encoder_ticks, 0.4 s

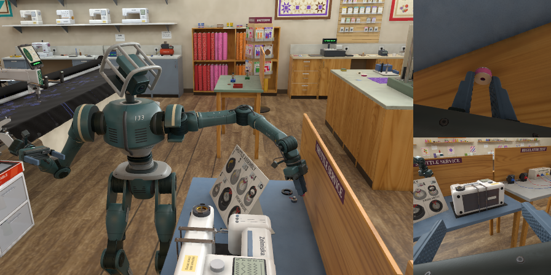R joints -9 32 42 129 -61 81 -54, 333 -266 350, 44 90 -7, 89 -42 18, 110. L joints 65 104 -79 73 -92 61 -157, 277 771 196, 17 32 -93, -78 62 7, 23. Torso joints 403. Base. Camera 1564 464 894, -94 -7 -34, -6 100 -2
1947,2410,2525,3513,1356,2972,1438,110,2785,3233,1146,2879,1002,2740,264,23,403,0,0,2048

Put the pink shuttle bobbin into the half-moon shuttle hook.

1946,2408,2525,3511,1355,2973,1435,110,2842,3246,1338,2918,915,2979,195,0,405,0,0,2048
